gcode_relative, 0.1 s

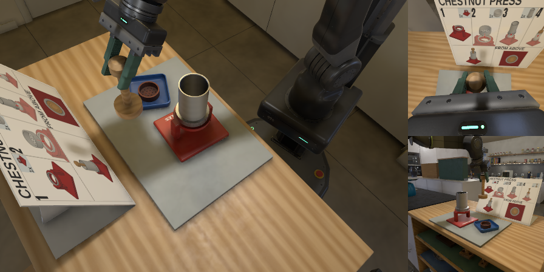R 600 -267 260, 54 -5 -84, -9 -100 0, 37. Camera 823 82 700, -44 -28 -85, -63 78 7

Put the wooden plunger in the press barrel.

G91 G1 X-13.6 Y9.8 Z14.5 A0.0 B-0.2 C0.5 S0.2
